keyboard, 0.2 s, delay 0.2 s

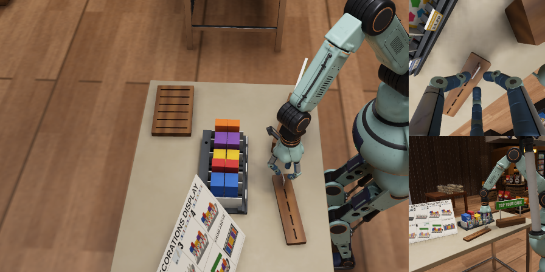R 233 1315 993, 0 100 0, 100 0 10, 28, tips 0 -22 147, 19 11 147, -19 11 147. Base. Camera 1389, -2 75 66, 100 2 0

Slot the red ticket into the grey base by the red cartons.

> f12 w1
